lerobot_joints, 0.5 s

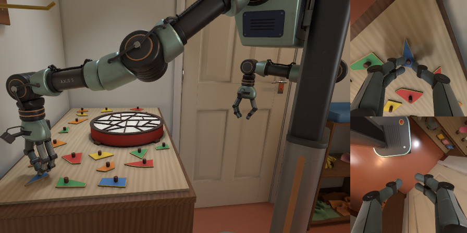R joints -46 -4 140 -2 -94 0, 181 -230 75, 0 0 -100, 100 -6 0, 25, tips 0 -22 146, 12 21 146, -12 21 146. L joints 31 36 41 31 -79 161, 496 580 39, 0 0 -100, 99 14 0, 12, tips 0 15 146, 12 -15 147, -12 -15 147. Torso joints 854. Base. Camera -149 851 382, 54 -79 -29, -82 -57 3
{"right_j1.pos": -45.5, "right_j2.pos": -3.6, "right_j3.pos": 139.5, "right_j4.pos": -2.5, "right_j5.pos": -93.6, "right_j6.pos": 0.5, "right_grip.pos": 20, "right_thumb_x.pos": 0.0, "right_thumb_y.pos": -21.7, "right_thumb_z.pos": 145.6, "right_index_x.pos": 11.5, "right_index_y.pos": 20.8, "right_index_z.pos": 146.5, "right_middle_x.pos": -11.5, "right_middle_y.pos": 20.8, "right_middle_z.pos": 146.5, "left_j1.pos": 31.3, "left_j2.pos": 36.2, "left_j3.pos": 40.6, "left_j4.pos": 31.1, "left_j5.pos": -79.4, "left_j6.pos": 160.7, "left_grip.pos": 10, "left_thumb_x.pos": 0.0, "left_thumb_y.pos": 14.7, "left_thumb_z.pos": 145.8, "left_index_x.pos": 11.5, "left_index_y.pos": -14.7, "left_index_z.pos": 146.6, "left_middle_x.pos": -11.5, "left_middle_y.pos": -14.7, "left_middle_z.pos": 146.6, "t1.pos": 853.9, "forward.pos": 0.0, "left.pos": 0.0, "turn_left.pos": 0.0}

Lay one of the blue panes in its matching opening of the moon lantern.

{"right_j1.pos": -45.5, "right_j2.pos": -3.6, "right_j3.pos": 139.5, "right_j4.pos": -2.5, "right_j5.pos": -93.7, "right_j6.pos": 0.5, "right_grip.pos": 20, "right_thumb_x.pos": 0.0, "right_thumb_y.pos": -22.0, "right_thumb_z.pos": 145.7, "right_index_x.pos": 11.5, "right_index_y.pos": 20.7, "right_index_z.pos": 147.2, "right_middle_x.pos": -11.5, "right_middle_y.pos": 20.7, "right_middle_z.pos": 147.2, "left_j1.pos": 32.3, "left_j2.pos": 35.7, "left_j3.pos": 38.2, "left_j4.pos": 30.4, "left_j5.pos": -77.9, "left_j6.pos": 159.9, "left_grip.pos": 0, "left_thumb_x.pos": 0.0, "left_thumb_y.pos": 4.8, "left_thumb_z.pos": 142.7, "left_index_x.pos": 11.5, "left_index_y.pos": -8.4, "left_index_z.pos": 144.8, "left_middle_x.pos": -11.5, "left_middle_y.pos": -8.7, "left_middle_z.pos": 144.6, "t1.pos": 853.9, "forward.pos": 0.0, "left.pos": 0.0, "turn_left.pos": 0.0}
